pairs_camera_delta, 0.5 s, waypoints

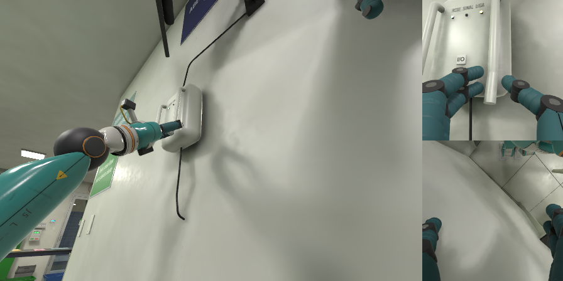R 243 -148 175, 0 88 -47, -100 0 0, 126, tips 0 -75 146, 12 74 147, -12 74 147. L -106 -36 486, 42 -22 88, 85 -24 -47, 22, tips 0 20 145, 12 -19 146, -12 -19 146. Camera 1156, 0 -88 47

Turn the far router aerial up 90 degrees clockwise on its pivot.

R: position x=+0 y=+0 z=+0 | L: position x=+1 y=-1 z=+3 grip=-15 thumb thumb_x=+0 thumb_y=-8 thumb_z=+0 index index_x=+0 index_y=+8 index_z=+0 middle middle_x=+0 middle_y=+8 middle_z=+0
